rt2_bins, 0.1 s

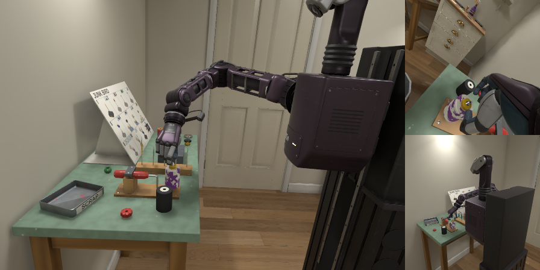R 441 -40 101, 1 3 -100, 8 100 3, 21, tips 14 16 90, 14 62 91, 6 37 62, -8 33 55, -18 33 50. Base. Camera 338 602 400, 3 -95 -30, -100 -5 7

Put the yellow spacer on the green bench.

0 128 128 125 128 128 128 188 128 128 128 128 128 128 128 128 128 128 128 128 128 128 128 128 128 128
